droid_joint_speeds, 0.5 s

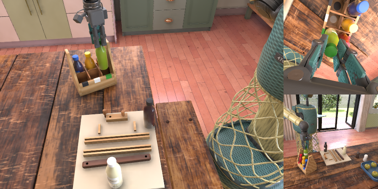R joints 136 43 31 90 -56 -70 19, 794 -406 240, -2 -1 -100, 8 -100 0, 24. Torso joints 588. Camera 941 412 741, -27 -65 -71, -92 39 0

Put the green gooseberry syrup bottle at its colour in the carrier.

[0.00, 0.01, -0.02, 0.04, -0.02, 0.04, 0.02, 0.82, 0.000]
